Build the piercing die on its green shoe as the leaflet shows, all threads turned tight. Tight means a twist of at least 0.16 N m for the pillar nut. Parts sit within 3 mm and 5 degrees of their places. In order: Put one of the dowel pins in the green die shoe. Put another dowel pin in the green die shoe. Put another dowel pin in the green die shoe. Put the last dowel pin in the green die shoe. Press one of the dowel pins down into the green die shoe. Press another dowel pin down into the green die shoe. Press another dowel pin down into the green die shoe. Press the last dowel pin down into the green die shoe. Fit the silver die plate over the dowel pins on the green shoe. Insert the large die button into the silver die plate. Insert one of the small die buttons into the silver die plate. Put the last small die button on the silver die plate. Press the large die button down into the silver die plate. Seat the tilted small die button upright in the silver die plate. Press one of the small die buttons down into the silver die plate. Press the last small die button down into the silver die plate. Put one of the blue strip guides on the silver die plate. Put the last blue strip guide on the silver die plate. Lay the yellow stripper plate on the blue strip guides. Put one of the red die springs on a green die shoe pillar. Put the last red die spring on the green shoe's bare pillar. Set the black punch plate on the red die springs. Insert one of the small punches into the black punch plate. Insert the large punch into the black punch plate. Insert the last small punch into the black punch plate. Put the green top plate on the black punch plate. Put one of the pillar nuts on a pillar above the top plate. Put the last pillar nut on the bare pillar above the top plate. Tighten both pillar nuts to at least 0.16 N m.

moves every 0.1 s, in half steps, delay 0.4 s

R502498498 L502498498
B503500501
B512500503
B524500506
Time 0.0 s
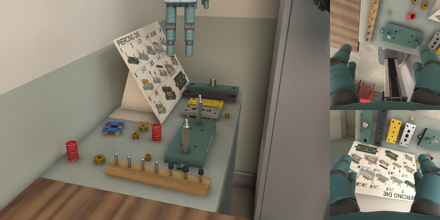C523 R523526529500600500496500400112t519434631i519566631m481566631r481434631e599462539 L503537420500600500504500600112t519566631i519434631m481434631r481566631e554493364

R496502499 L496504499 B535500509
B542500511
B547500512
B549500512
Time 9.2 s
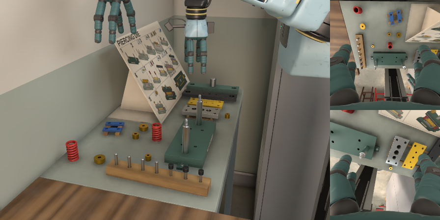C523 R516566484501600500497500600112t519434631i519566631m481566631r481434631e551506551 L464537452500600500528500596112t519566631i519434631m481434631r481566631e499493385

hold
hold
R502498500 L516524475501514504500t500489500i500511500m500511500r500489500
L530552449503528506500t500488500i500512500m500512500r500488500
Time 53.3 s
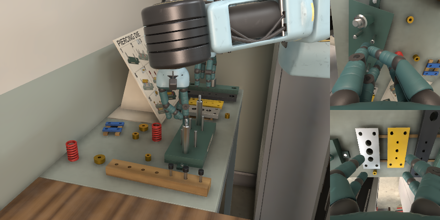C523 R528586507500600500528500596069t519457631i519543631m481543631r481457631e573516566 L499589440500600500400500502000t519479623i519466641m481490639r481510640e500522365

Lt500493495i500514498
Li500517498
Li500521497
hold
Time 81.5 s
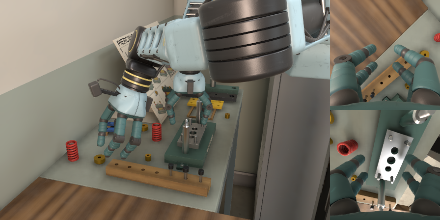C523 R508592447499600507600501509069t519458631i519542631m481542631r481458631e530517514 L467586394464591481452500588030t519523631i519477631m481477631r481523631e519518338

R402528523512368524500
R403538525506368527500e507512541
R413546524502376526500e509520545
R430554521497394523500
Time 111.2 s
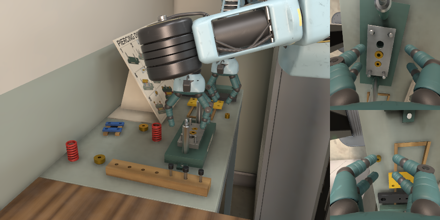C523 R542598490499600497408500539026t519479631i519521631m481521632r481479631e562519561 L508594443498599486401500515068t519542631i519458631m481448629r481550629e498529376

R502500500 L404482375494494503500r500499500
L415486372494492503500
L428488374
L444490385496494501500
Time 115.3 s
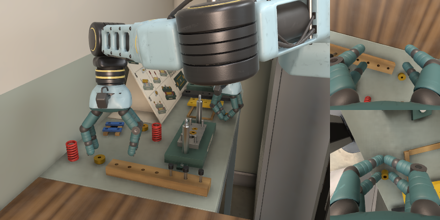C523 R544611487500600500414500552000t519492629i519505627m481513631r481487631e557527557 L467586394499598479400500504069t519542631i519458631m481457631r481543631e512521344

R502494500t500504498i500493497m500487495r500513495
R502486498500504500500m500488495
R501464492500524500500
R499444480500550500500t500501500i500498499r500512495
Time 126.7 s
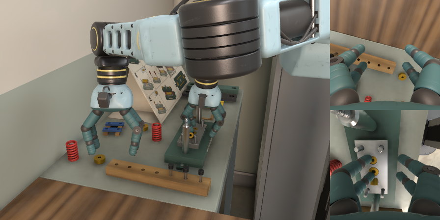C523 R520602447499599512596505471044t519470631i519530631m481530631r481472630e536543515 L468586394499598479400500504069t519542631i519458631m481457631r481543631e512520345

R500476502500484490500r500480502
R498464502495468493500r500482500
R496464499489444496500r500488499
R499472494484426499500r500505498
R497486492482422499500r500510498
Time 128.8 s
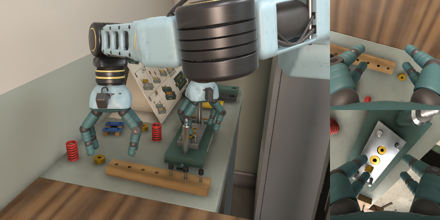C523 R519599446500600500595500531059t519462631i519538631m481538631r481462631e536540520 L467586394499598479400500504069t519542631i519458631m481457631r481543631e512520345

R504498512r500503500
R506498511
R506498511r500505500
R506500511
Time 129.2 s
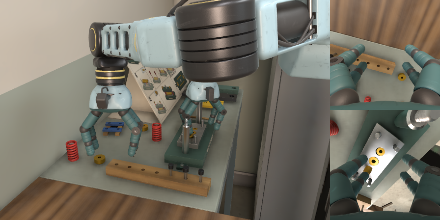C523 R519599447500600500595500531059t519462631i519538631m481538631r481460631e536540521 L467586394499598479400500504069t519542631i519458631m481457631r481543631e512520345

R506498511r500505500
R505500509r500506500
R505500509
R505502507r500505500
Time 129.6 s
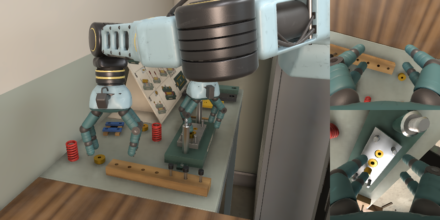C523 R520599448500600500595501531059t519462631i519538631m481538631r481459631e536540523 L467586394499598479400500504069t519542631i519458631m481457631r481543631e512520345

R505502507
hold
R505502505r500501500
R503502506
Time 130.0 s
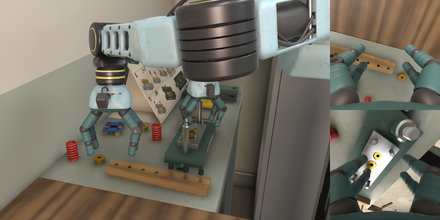C523 R520598450500600500595500531059t519462631i519538631m481538631r481463631e537539524 L467586394499598479400500504069t519542631i519458631m481457631r481543631e512520345

Rr500500501
hold
Rr500499501
R502502502r500498500
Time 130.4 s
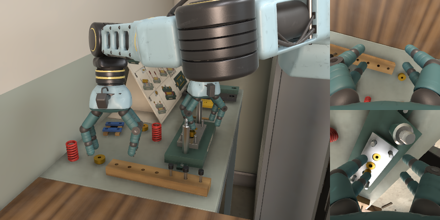C523 R520598450500600500595500531059t519462631i519538631m481538631r481464631e537539525 L467586394499598479400500504069t519542631i519458631m481457631r481543631e512520345

hold
R502488500504514499500r500498500
R497464496510538500500r500497500
R492448487516570501500
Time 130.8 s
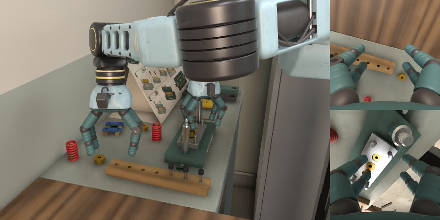C523 R520598451500600500595500531059t519462631i519538631m481538631r481464631e537539526 L467586394499598479400500504069t519542631i519458631m481457631r481543631e512520345

R482448476524596500500r500499500
R477470469528608498500e473472417
R475494470527608494500e479478416
R480510477521586495500e486480435
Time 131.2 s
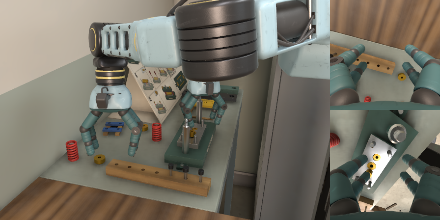C523 R520595451500600503598500520059t519462631i519538631m481538631r481462631e537539525 L467586394500598479400500504069t519542631i519458631m481457631r481543631e512520345

R490510487512552496500
hold
hold
hold
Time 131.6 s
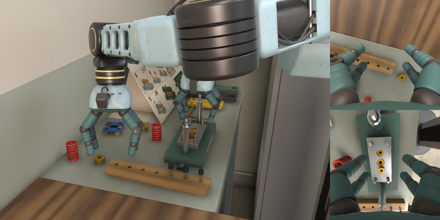C523 R516591446508598516592499461059t519462631i519538631m481538631r481462631e533535513 L467586394499598479400500504069t519542631i519458631m481457631r481543631e512519345

hold
R500504500t500506500i500494500m500494500r500506500
R500508502t500512500i500488500m500488500r500512500
R500510502t500512500i500488500m500488500r500512500
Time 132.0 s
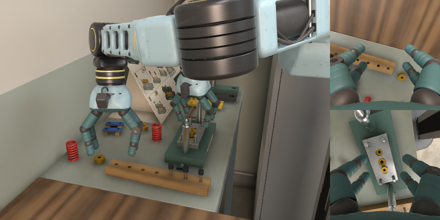C523 R515592445511598518585500447059t519462631i519538631m481538631r481462631e532534508 L467586394499598479400500504069t519542631i519458631m481457631r481543631e512519345

R502510502t500511500i500488500m500488500r500512500
R502510502t500506498i500491498m500491498r500509498
R502512502t500521492i500469487m500469487r500531487
R500512502t500506499i500490498m500490498r500509498
R502516502t500516494i500476489m500476489r500524489
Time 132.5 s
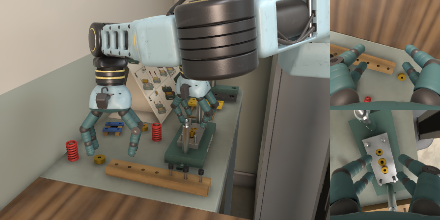C523 R515593445511598518585500448040t519472631i519529631m481529631r481471631e532534508 L467586394500598479400500504069t519542631i519458631m481457631r481543631e512519345

R502524502t500490504i500514506m500514506r500487506
R502530502
R502526502
Ri500508502
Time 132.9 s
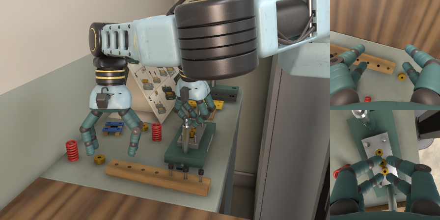C523 R515595445511598518585500448002t519489627i519507625m481507625r481492625e532535508 L467586394499598479400500504069t519542631i519458631m481457631r481543631e512519345

hold
Rm500501500
hold
hold
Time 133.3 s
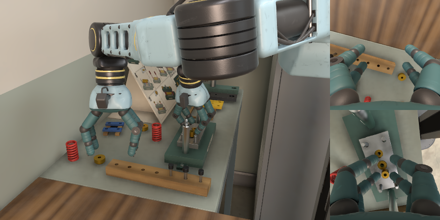C523 R515599445511598518585500448022t519480631i519518631m481518631r481482631e533537507 L467586394499598479400500504069t519542631i519458631m481457631r481543631e512519345

Rt500505500i500495500m500494500r500505500
hold
Rt500505500i500495500r500506500
Rt500505500i500495500m500495500r500506500
Rt500501500i500499500m500498500r500501500
Rt500503499i500494498m500494498r500506498
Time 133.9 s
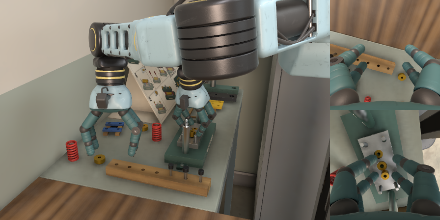C523 R515600445511598518585500448024t519480631i519520631m481520631r481480631e533537507 L467586394499598479400500504069t519542631i519458631m481457631r481543631e512519345

Rt500505497i500490496m500489495r500510495
Rt500507497i500488495m500487494r500513494
hold
Rt500502499i500496498m500488495r500512495
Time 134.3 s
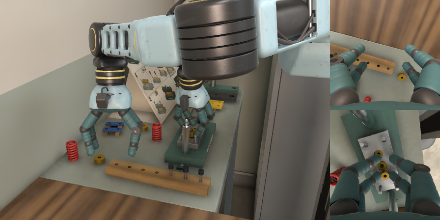C523 R515600445511598518585500448012t519486631i519515631m481515632r481486632e533537507 L467586394499598479400500504069t519542631i519458631m481457631r481543631e512519345

Rt500499501i500502501m500492497r500508497
Rt500496502i500506502m500496499r500503499
hold
Rt500500499i500499500m500491497r500508497
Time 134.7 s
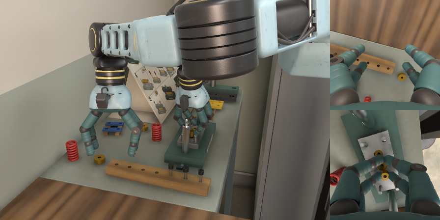C523 R515600445511598518585500448000t519491628i519505627m481513631r481487631e533537507 L467586394499598479400500504069t519542631i519458631m481457631r481543631e512519345

Rt500504498i500493498m500487495r500513495
Ri500493497
Ri500496498
Rr500512495
Rt500496502i500506503m500496499r500504499
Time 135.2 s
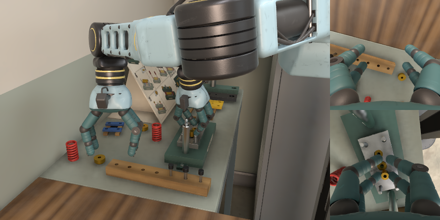C523 R515600445511598518585500448003t519489629i519508629m481513631r481486631e533537507 L467586394499598479400500504069t519542631i519458631m481457631r481543631e512519345

Ri500506503
Rt500498501i500503501m500494498r500506498
Rt500503498i500496497m500489495r500511495
Rt500505498i500493497m500487495r500513495
Rm500488495
Ri500497499r500512495
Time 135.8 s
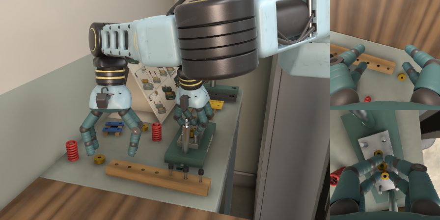C523 R515600445511598518585500448004t519488630i519508629m481514631r481486631e533537507 L467586394499598479400500504069t519542631i519458631m481457631r481543631e512519345

Rt500499501i500502501m500492497r500508497
Rt500496502i500506502m500496499r500504499
hold
R502498502t500500499i500500499m500492497r500508497
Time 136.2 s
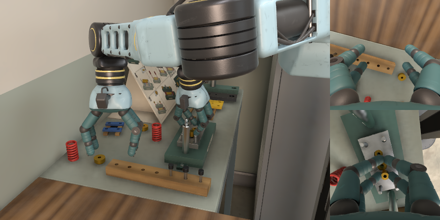C523 R515600445511598518585500448000t519491629i519505628m481513631r481487631e533537507 L467586394499598479400500504069t519542631i519458631m481457631r481543631e512519345

Rt500504497i500494497m500487494r500513494
Rt500504498i500493497
Rr500512495
Ri500498499m500488495
Rt500499501i500502501m500492497r500508497
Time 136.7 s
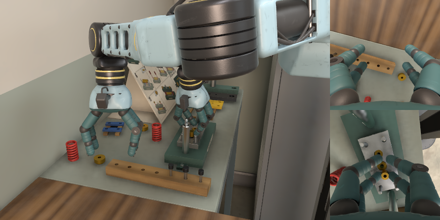C523 R515600445511598518585500448003t519489629i519509628m481513631r481487631e533537507 L467586394499598479400500504069t519542631i519458631m481457631r481543631e512519345

Rt500496502i500506503m500496499r500503499
Rt500498501i500504502m500494498r500505498
R502496502t500502499i500497499m500489496r500511496
R502492502t500504498i500494497m500487495r500513495
R500490498
R497496492r500512495
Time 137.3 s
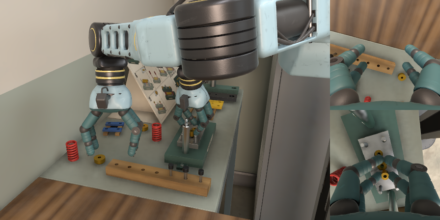C523 R515600445511598518585500448001t519490629i519507628m481513631r481486631e533537507 L467586394499598479400500504069t519542631i519458631m481457631r481543631e512519345

R496500488498500502500t500499501i500502501m500492497r500508497
Rt500496502i500506503m500496499r500504499
Rt500497501i500504502m500494498r500506498
R502498500500500500500t500502499i500497499m500489495r500511496
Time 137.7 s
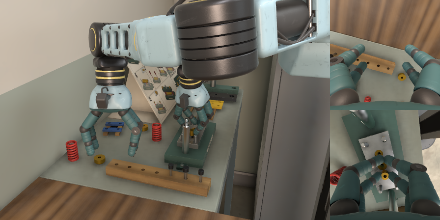C523 R515599445511598518585500448000t519491628i519505627m481513631r481487631e533537507 L467586394499598479400500504069t519542631i519458631m481457631r481543631e512519345

Rt500504498i500494497m500487494r500513495
Rr500512495
Rm500488495
R502500502502500500500
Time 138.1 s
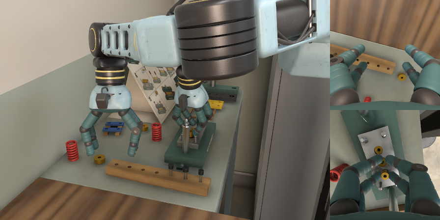C523 R514599444511598518585500448004t519489630i519509629m481514631r481486631e533537506 L467586394500598479400500504069t519542631i519458631m481457631r481543631e512519345

R502500502507500495500t500496502i500506503m500497499r500504499
R502500500515500492500
R502500500515500492500t500498501i500503501m500494498r500506498
R502502498509498495500t500503499i500496498m500489496r500511496
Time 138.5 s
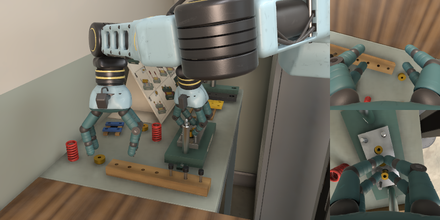C523 R514599444511598518585500448000t519491628i519505627m481513631r481486631e533537506 L467586394499598479400500504069t519542631i519458631m481457631r481543631e512519345

R500502500504486499500t500505498i500493497m500487495r500513495
R498502502500470500500i500494497
R498500502498460502500t500502499m500488495
R498500502494456503500t500499500i500501500m500492496r500508496
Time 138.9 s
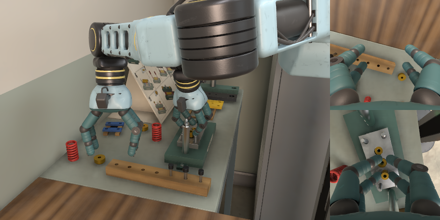C523 R514599444515596524585500448005t519488630i519509629m481513631r481486631e532536502 L467586394499598479400500504069t519542631i519458631m481457631r481543631e512519345

R499502504488460504500t500496501i500506502m500497498r500504498
R499502506485466504500
R501502508486474504500t500500501i500500501m500492497r500508497
R501502506492482501500t500504498i500494497m500487495r500512495
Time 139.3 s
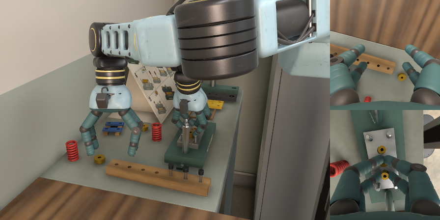C523 R513600444511596527592500462000t519491629i519505627m481513631r481487631e532536500 L467586394499598479400500504069t519542631i519458631m481457631r481543631e512519345

Rt500504498i500493497
Rr500512495
Rt500501500i500498499
Rt500496502i500506502m500497499r500504499
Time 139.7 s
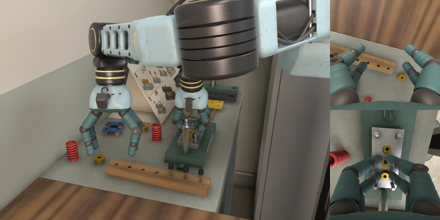C523 R512600444505597522598500479005t519488630i519509629m481514630r481486631e532535504 L467586394500598479400500504069t519542631i519458631m481457631r481543631e512519345

hold
Rt500498501i500503501m500494498r500506498
Rt500499500i500502501m500495498r500505498
Rt500496501i500505502m500500499r500500499
Rt500492501i500510502m500506500r500494500
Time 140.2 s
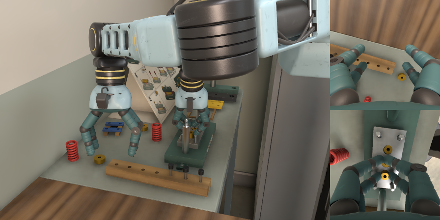C523 R512600444504598521599500483000t519490629i519506627m481513630r481487630e532535505 L467586394499598479400500504069t519542631i519458631m481457631r481543631e512519345

Rt500492501i500511502m500507501r500492501
Rm500507501r500492501
Rr500493501
Rt500499500
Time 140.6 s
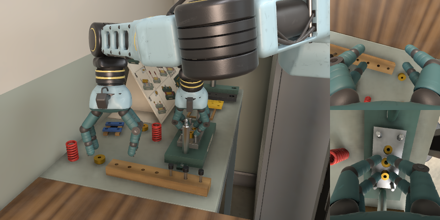C523 R512600444504598521599500483010t519486630i519512630m481514630r481486630e532535505 L467586394499598479400500504069t519542631i519458631m481457631r481543631e512519345

Rm500503500
Rr500497500
Rr500497501
Rm500500501
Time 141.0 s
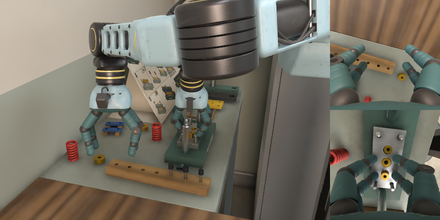C523 R512600444504598521599500483026t519479631i519521631m481521631r481479631e532535505 L467586394499598479400500504069t519542631i519458631m481457631r481543631e512519345

Rm500499500r500498501
hold
R502502502
Rr500499500
hold
R502498502t500505500i500495500m500495500r500504500
R502486502
R502472502498502500500t500505500i500495500r500505500
R504472501492514503500t500505500i500495500m500495500r500505500
R507482503486526504500t500505500i500495500m500495500r500505500
R507494503486524504500t500505500i500495500r500505500
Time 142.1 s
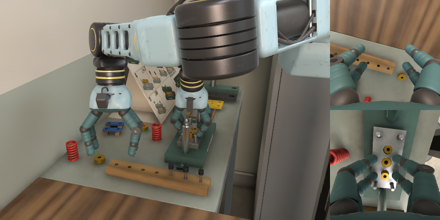C523 R512600444504598521599500483022t519481631i519519631m481520631r481478631e532535505 L467586394499598479400500504069t519542631i519458631m481457631r481543631e512519345

Rt500504500i500495500m500495500r500505500
R504498501496506501500i500497500m500496500r500505500
Ri500497499m500498499r500502499
Rt500505498i500492497m500493497r500507497
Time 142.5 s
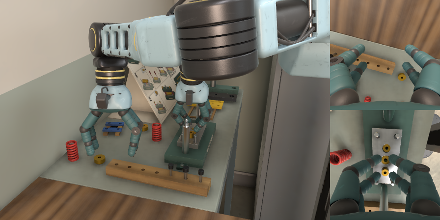C523 R513597444504599516597500475010t519488631i519513631m481514631r481484631e532534508 L467586394499598479400500504069t519542631i519458631m481457631r481543631e512519345

Rt500500501i500499500m500499500r500502500
R502502502t500499501i500502501m500500501
R502506502
R502512502
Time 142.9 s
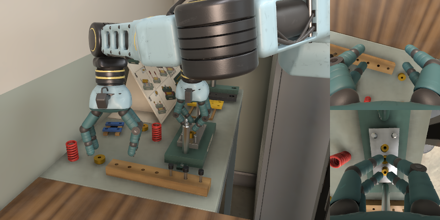C523 R513597444504599513596500470003t519491631i519510631m481511631r481489631e532534510 L467586394499598479400500504069t519542631i519458631m481457631r481543631e512519345

R502514502
R502516502
R502518502
R505522503
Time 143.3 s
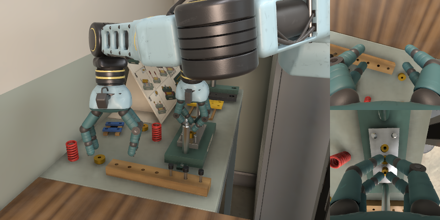C523 R513597444504599513596500470002t519491631i519509631m481509631r481491631e532535510 L467586394499598479400500504069t519542631i519458631m481457631r481543631e512519345

R505524503m500501501
R505524503
Rr500501501
hold
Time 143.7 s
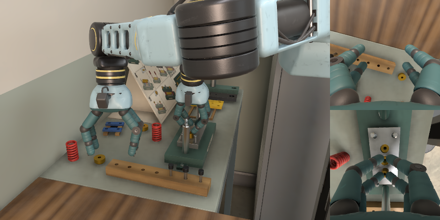C523 R513599444504599513595500470002t519491632i519509631m481509630r481490631e532535510 L467586394499598479400500504069t519542631i519458631m481457631r481543631e512519345

Rm500498500r500502501
Rr500503501
Rm500497500
R502506502t500488500i500512500m500510500r500490501
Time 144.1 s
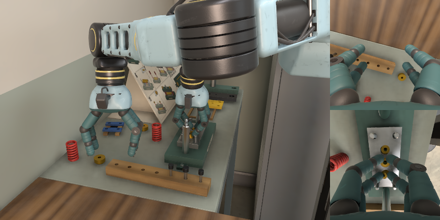C523 R513601444503599512595501470002t519491632i519509631m481511631r481489631e533536510 L467586394500598479400500504069t519542631i519458631m481457631r481543631e512519345

R502498502t500486500i500514500m500514499r500486501
R501478496506500497500i500511500m500515499r500484500
R500448490514500496500m500513499r500486500
R494430477523500492500m500503500r500495500
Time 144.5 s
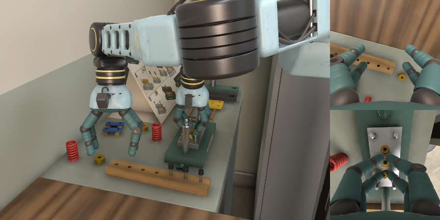C523 R513601444503599512595501470003t519490632i519510631m481512632r481489631e533536510 L467586394499598479400500504069t519542631i519458631m481457631r481543631e512519345

R490434461531500491500m500498501r500501500
R489452457529500491500m500496501r500504500
R495474468519498495500
R500488488m500499500
